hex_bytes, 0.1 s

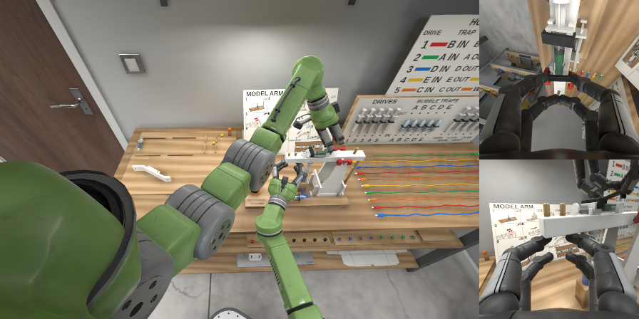R 185 595 497, 39 -9 92, 92 -1 -39, 20, tips 18 -18 147, 18 18 147, -18 18 146, -18 -18 146. L 307 498 507, 49 85 -20, -3 24 97, 31, tips 18 24 146, 18 -24 146, -18 -6 141, -18 6 141. Base. Head 29 49. Camera 768, 0 75 66, 100 0 0

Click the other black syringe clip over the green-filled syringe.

800800800800800800D778008008008008008008008008008008008008087E580C800800800DE17FE82780D8007C18198007D180C80083280C800800800800800
